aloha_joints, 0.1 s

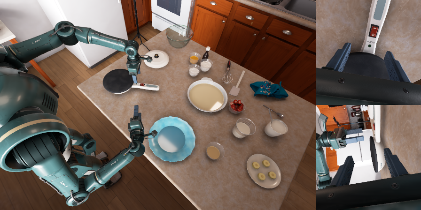R joints -15 15 15 114 -86 60 11, 416 -197 90, 63 77 -11, 2 -15 -99, 60. L joints 95 -1 -112 52 108 -75 -2, 563 -8 102, 0 0 -100, -79 -61 0, 68. Torso joints 495. Base. Camera 220 -572 811, 36 39 -85, 74 -68 0
[1.654, -0.025, -1.962, 0.900, 1.887, -1.317, -0.043, 0.62, -0.266, 0.268, 0.255, 1.994, -1.496, 1.044, 0.201, 0.55, 0.495, 0.000, 0.000, 0.000]

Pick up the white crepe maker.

[1.633, -0.033, -1.966, 0.891, 1.876, -1.303, -0.041, 0.62, -0.265, 0.269, 0.255, 1.994, -1.496, 1.044, 0.200, 0.55, 0.495, 0.000, 0.000, 0.000]
